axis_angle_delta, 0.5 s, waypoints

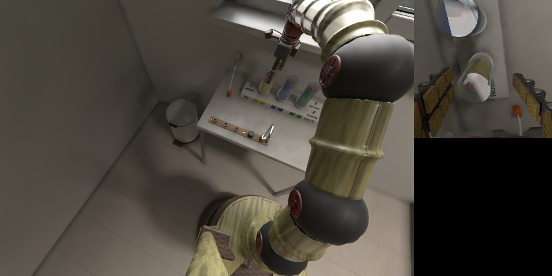R 721 105 907, 8 -1 -100, -96 25 -8, 85. Base. Camera 48 211 1503, 40 13 -91, 31 -95 0

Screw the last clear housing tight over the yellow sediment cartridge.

position: -0.3 0.1 0.4; rotation: 0.38 0.92 0.11 0.2; gripper: 8.1
base: 0.0 0.0 0.0
